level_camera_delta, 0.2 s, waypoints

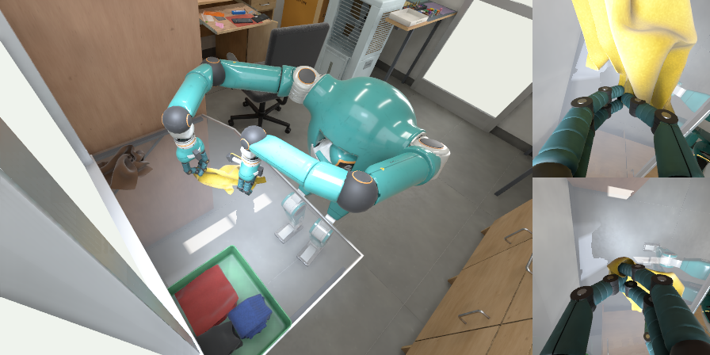R -146 687 555, 15 98 9, 65 -17 74, 0, tips 0 0 143, 12 4 146, -12 -6 144. L 23 716 516, 0 100 1, 48 0 88, 0, tips 0 9 146, 12 -4 148, -12 -4 147. Base. Camera 1574, 9 78 62, 99 -12 0

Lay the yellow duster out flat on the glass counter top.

R500500500t500519488i500482491m500490494 L501504501500500499500t500474486i500518489m500518490
